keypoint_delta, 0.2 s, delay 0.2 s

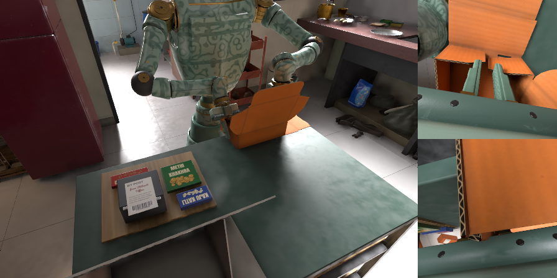R 78 560 746, 24 74 -63, 92 2 38, 17. L 277 523 848, 1 100 -2, 36 -2 -93, 20. Base. Camera 1412, -1 61 79, 100 2 0

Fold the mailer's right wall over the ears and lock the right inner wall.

R505505499458494485512506505 L501512499501500499498500507 B500500500
